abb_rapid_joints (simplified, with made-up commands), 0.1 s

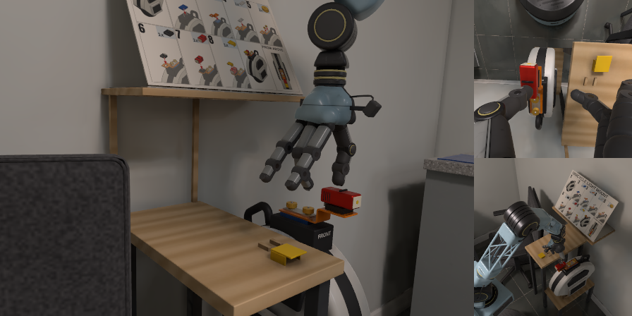R joints 38 29 34 122 -28 37 -61, 592 -97 920, 0 -1 -100, 24 97 -1, 70, tips 0 -50 177, 30 121 160, 0 43 174, -30 124 158. Torso joints 487. Base. Camera 306 559 1059, 60 -79 -15, -79 -61 3
MoveAbsJ [38.2,29.3,33.7,121.6,-27.9,36.7,-61.1], v10, fine, tool0;
g_MoveTo 69.8;
Set_thumb [0.0,-49.9,176.5];
Set_index [30.3,121.3,160.0];
Set_middle [0.0,43.2,174.4];
Set_ring [-30.3,123.8,157.6];
Set_torso [486.6];
Set_base [0.0,0.0,0.0];

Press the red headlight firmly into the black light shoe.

MoveAbsJ [40.7,29.2,34.4,122.0,-27.2,36.1,-63.5], v100, fine, tool0;
g_MoveTo 53.8;
Set_thumb [0.0,-39.7,162.8];
Set_index [30.3,125.5,156.0];
Set_middle [0.0,36.7,163.3];
Set_ring [-30.3,124.8,156.8];
Set_base [0.1,0.0,0.0];
